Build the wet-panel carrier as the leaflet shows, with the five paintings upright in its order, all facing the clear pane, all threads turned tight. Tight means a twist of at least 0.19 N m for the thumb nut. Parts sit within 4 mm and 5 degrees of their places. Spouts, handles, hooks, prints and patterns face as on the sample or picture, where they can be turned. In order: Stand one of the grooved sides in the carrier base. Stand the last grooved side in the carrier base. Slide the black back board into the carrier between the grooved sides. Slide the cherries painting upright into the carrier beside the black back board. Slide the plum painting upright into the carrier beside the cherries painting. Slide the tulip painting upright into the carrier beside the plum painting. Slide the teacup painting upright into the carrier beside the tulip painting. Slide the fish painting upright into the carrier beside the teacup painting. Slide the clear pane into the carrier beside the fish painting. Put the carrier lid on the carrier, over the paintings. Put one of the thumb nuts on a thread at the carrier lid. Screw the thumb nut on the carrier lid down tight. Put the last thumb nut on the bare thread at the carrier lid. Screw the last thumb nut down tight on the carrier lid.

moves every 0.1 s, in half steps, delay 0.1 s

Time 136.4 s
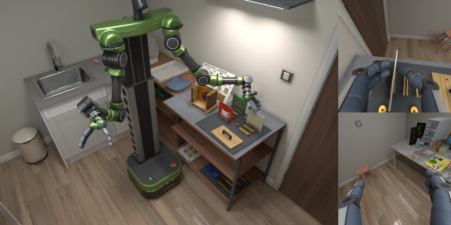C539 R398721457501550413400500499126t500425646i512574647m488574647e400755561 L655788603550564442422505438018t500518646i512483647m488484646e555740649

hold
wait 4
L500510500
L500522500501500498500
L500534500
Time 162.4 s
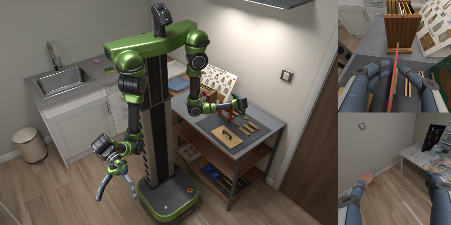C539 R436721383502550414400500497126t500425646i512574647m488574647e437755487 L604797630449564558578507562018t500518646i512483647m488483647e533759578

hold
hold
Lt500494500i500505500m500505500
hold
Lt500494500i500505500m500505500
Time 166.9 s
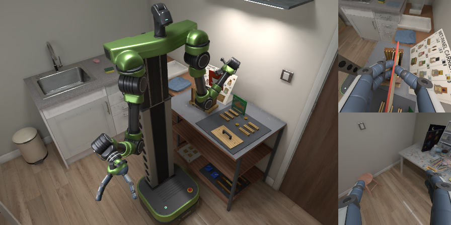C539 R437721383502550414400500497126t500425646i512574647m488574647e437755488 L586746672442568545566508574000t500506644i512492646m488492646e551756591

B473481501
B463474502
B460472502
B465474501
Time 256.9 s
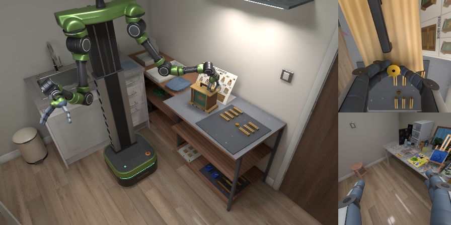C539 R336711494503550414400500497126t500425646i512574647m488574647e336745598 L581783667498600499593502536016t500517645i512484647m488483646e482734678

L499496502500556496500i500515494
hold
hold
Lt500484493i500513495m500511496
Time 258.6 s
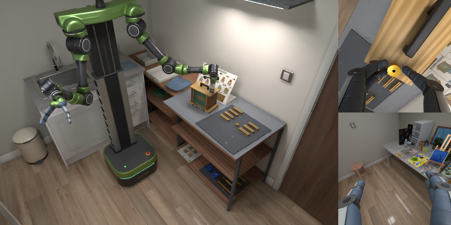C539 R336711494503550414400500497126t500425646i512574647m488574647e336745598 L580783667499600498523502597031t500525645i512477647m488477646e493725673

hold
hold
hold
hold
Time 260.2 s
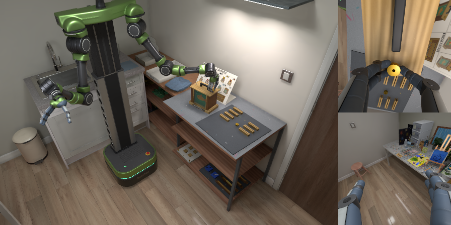C539 R336711494503550414400500497126t500425646i512574647m488574647e336745598 L581783667498600500584502554016t500517645i512484646m488484646e482734678

L499496502498600495500
hold
L498496503499522497500
hold
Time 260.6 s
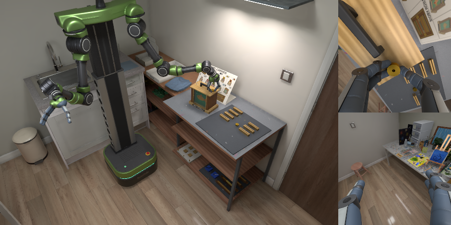C539 R336711494503550414400500497126t500425646i512574647m488574647e336745598 L581783667500600500600500504016t500517644i512484646m488484646e479737681

hold
hold
hold
L498496503500496500500t500491497i500507498m500507498
L498496503500486500500t500499500i500501500m500501500
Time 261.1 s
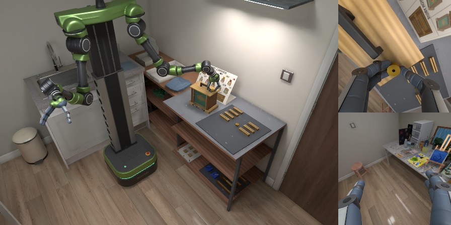C539 R336711494503550414400500497126t500425646i512574647m488574647e336745598 L581783667500600500600500502016t500517644i512484646m488484646e478737681

L498496503499448502500t500501500i500499500m500499500
L498498503499406502500t500502500i500497500m500498500
L498498503500374500500t500503500i500496500m500497500
L499498502503360499500i500496500m500497500
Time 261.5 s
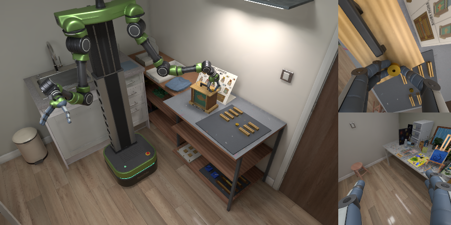C539 R336711494503550414400500497126t500425646i512574647m488574647e336745598 L581783667499600499594502533021t500520645i512482646m488481646e481735679

L499498502503354499500t500502499
L499496502503354499500i500498500
L499496502503352499500t500501500i500498500m500499500
L498496503503360499500t500502501m500498500
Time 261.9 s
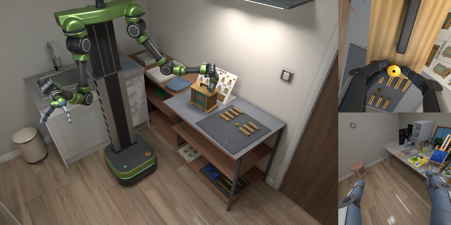C539 R336711494503550414400500497126t500425646i512574647m488574647e336745598 L580783667499600499551502586026t500522644i512479646m488479646e488729675

L498496503504398500500
hold
L498496503502478501500
hold
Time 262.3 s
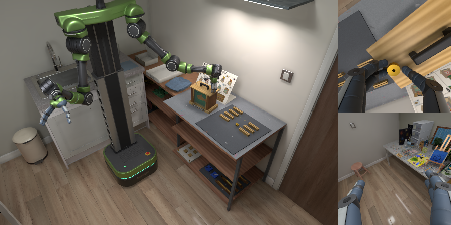C539 R336711494503550414400500497126t500425646i512574647m488574647e336745598 L581783667500600500491500600029t500524645i512477646m488477646e499720672

hold
hold
Lt500495500i500505500m500505500
L497498501498502499500
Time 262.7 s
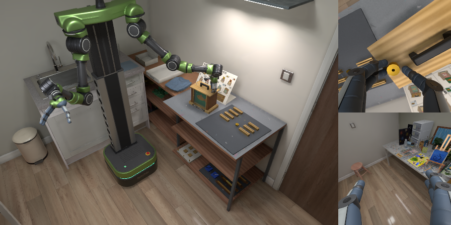C539 R336711494503550414400500497126t500425646i512574647m488574647e336745598 L580783667499600500489500599028t500523645i512478647m488478646e499719672

L497498501500506500500t500495500i500505500
L497498501500518500500t500495500i500505500m500505500
L499498502500554500500t500495500i500501500m500501500
L499500502498594499500t500497499i500503499m500502499
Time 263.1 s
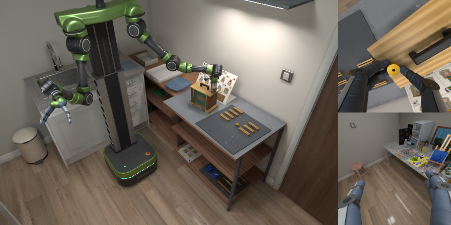C539 R336711494503550414400500497126t500425646i512574647m488574647e336745598 L581783667499600500498500600019t500518646i512481647m488482647e498721672

L497500501498624499500t500490496i500509497m500507498
L498500499498638499500t500484492i500515494m500513495
L497498501501642498500t500482491i500515494m500514494
L497498501499644497500t500481492i500515495m500514495
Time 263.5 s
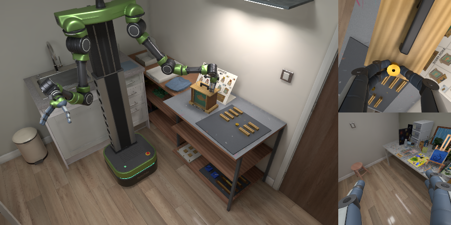C539 R336711494503550414400500497126t500425646i512574647m488574647e336745598 L581783667498600499564502577016t500517645i512483646m488484646e487731675

L497496501499646497500t500482492
L497496501500638496500i500514495
L499496502498600495500
L498496503498556495500
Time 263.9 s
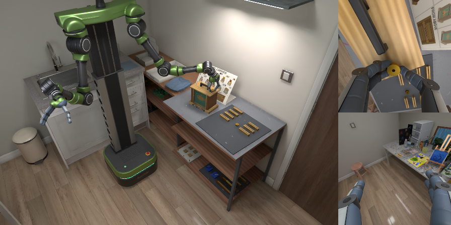C539 R336711494503550414400500497126t500425646i512574647m488574647e336745598 L581783667499600500599501513016t500517645i512484646m488484646e479736680

hold
hold
hold
hold
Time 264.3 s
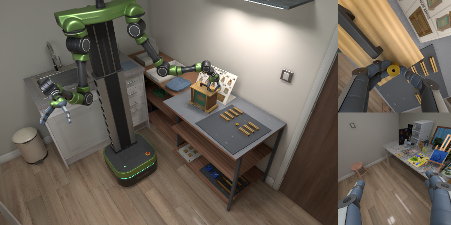C539 R336711494503550414400500497126t500425646i512574647m488574647e336745598 L581783667500600500600500503016t500517645i512484646m488484646e478737681

L498496503500496500500t500491497i500507498m500507498
L498496503500486500500t500501500i500501500m500501500
L496496503499448502500t500501500i500499500m500499500
L496498503499406502500t500502500i500497500m500498500
L498498503499374502500t500503500i500496500m500496500
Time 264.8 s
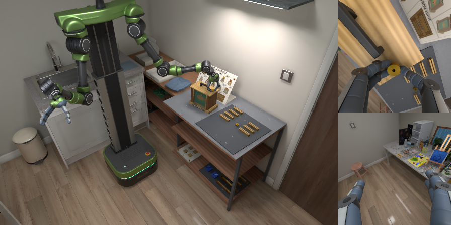C539 R336711494503550414400500497126t500425646i512574647m488574647e336745598 L581783667500600500599500511019t500519645i512483647m488483647e479736681

L498498503502360501500i500496500
L499498502503356499500t500502500i500497500
L499496502503354499500i500498500m500498500
L501496503503352499500i500498500
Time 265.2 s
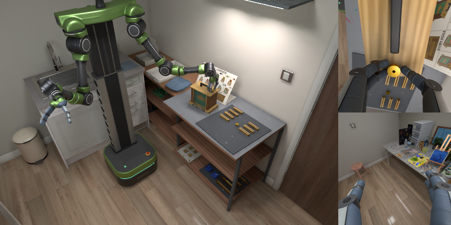C539 R336711494503550414400500497126t500425646i512574647m488574647e336745598 L580783667499600498560502580026t500522645i512479647m488479647e488730675

L500496504504360500500t500501500m500498500
L498496503504398500500t500501500
L498496503t500501500
Lt500501500
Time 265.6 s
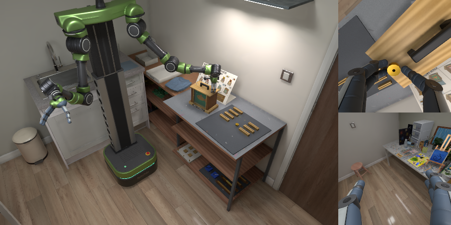C539 R336711494503550414400500497126t500425646i512574647m488574647e336745598 L581783667500600500494500600029t500523645i512477647m488477647e499720672

hold
hold
hold
Lt500495500i500505500m500505500
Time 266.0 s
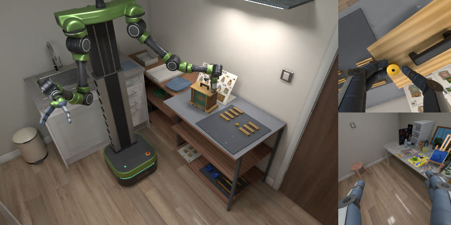C539 R336711494503550414400500497126t500425646i512574647m488574647e336745598 L580783667500600500489500599030t500524645i512477647m488477647e499719672

L497498501500502500500
L497498501500506500500i500505500m500505500
L497498501500516500500t500495500i500505500m500505500
L499498502498554499500t500495500i500503500m500505500
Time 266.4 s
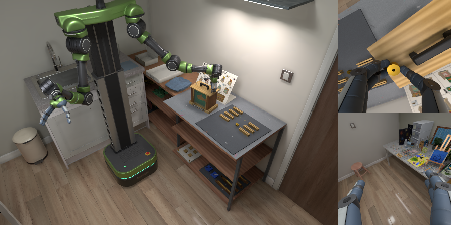C539 R336711494503550414400500497126t500425646i512574647m488574647e336745598 L581783667499600500492500600020t500519645i512481647m488482647e499720672

L499500502498594499500t500499500m500501500
L499500502498624499500t500493497i500507497m500506497
L497500501500638500500t500486494i500513495m500511495
L497498501501642498500t500481491i500516494m500515494
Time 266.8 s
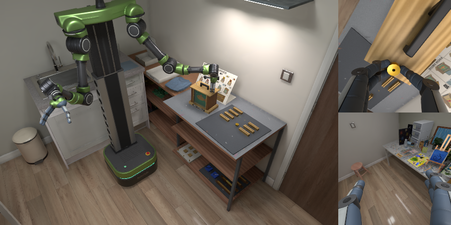C539 R336711494503550414400500497126t500425646i512574647m488574647e336745598 L581783667499600499548502588017t500517645i512483646m488484646e489729674

L497498501499644497500t500482492
L497496501499646497500
L497496501500638496500
L499496502498600495500
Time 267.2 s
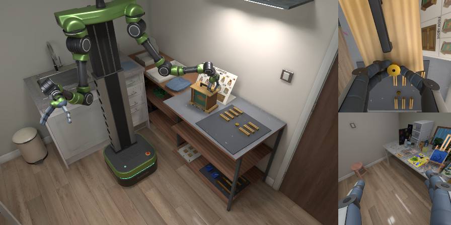C539 R336711494503550414400500497126t500425646i512574647m488574647e336745598 L581783667498600500596502527016t500517645i512484646m488484646e480735679

L498496503498558495500
hold
hold
hold
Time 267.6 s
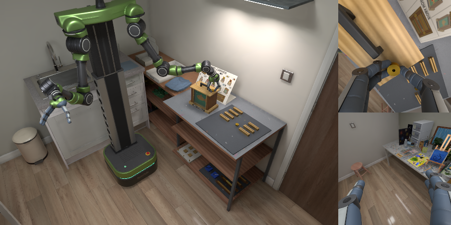C539 R336711494503550414400500497126t500425646i512574647m488574647e336745598 L581783667500600500600500503016t500517645i512484646m488484646e479737681

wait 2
L498496503500496500500t500491497i500507498m500507498
L498496503500484500500t500499500i500501500m500501500
L498496503499448502500t500501500i500499500m500499500
L498498503499406502500t500503500i500497500m500498500
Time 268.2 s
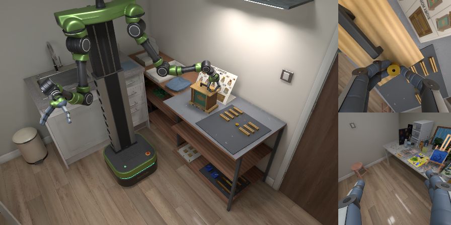C539 R336711494503550414400500497126t500425646i512574647m488574647e336745598 L581783667500600500600500504017t500518645i512483647m488483647e478737681

L498498503499374502500t500503499i500496499m500497499
L499498502502360501500t500503500i500495500m500496500
L499498502503354499500t500502500i500497500m500497500
L499496502503354499500i500497500
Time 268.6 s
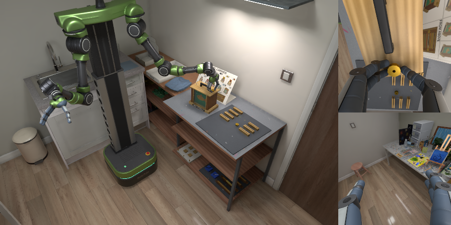C539 R336711494503550414400500497126t500425646i512574647m488574647e336745598 L580783667498600498581502558025t500522645i512480646m488480646e483733677

L499496502503352499500t500501500m500498500
L498496503504360500500t500501500
L498496503504398500500t500501500
hold
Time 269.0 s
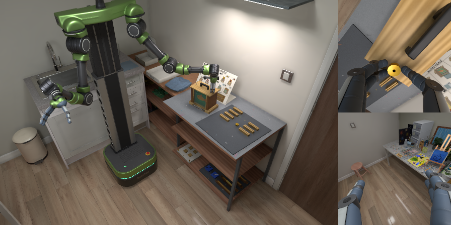C539 R336711494503550414400500497126t500425646i512574647m488574647e336745598 L580783667500600498514502599029t500523645i512477646m488478647e495724673

L498496503502478501500t500501500
hold
hold
hold
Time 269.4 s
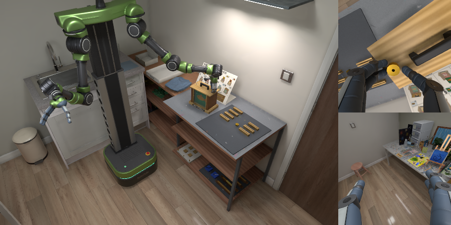C539 R336711494503550414400500497126t500425646i512574647m488574647e336745598 L580783667499600500489500599030t500524645i512477646m488477647e499719672

Lt500496500i500504500m500505500
L497500501498502499500
L497498501498506499500t500496500i500504500m500505500
L497498501500518500500t500496500i500504500m500505500
